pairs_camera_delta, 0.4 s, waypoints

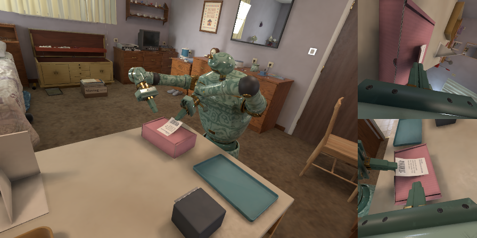R -121 -44 956, 45 89 -8, -65 27 -71, 0. L -6 -1 967, -62 70 -35, -25 -60 -76, 0. Base. Camera 550, 13 -89 -45

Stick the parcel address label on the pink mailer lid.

R: position x=+33 y=+60 z=-45 rotation rx=-0.2 ry=+0.3 rz=+0.2 grip=+1 | L: position x=+0 y=+19 z=+14 rotation rx=+0.1 ry=-0.1 rz=-0.2 grip=+1 | base forward=+0 left=+0 turn_left=+0.0
